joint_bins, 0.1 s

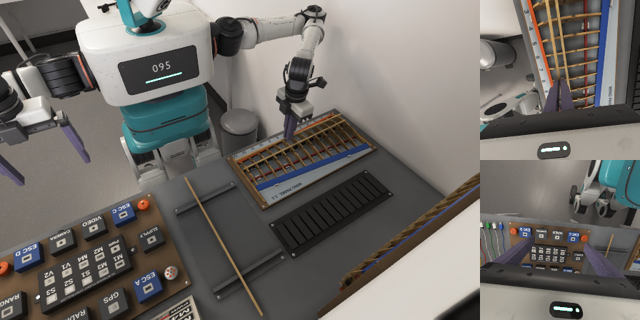R joints 116 79 -77 131 -59 114 -120, 269 -316 1052, 0 0 -100, 0 100 0, 128. L joints 69 89 -71 136 -93 90 138, 297 349 871, 1 2 -100, 100 2 1, 5. Torso joints 314. Base. Camera 799 -117 1535, -56 30 -77, 47 88 1

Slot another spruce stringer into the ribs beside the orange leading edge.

128 128 128 128 128 128 128 255 125 132 126 127 126 122 127 0 128 128 128 128
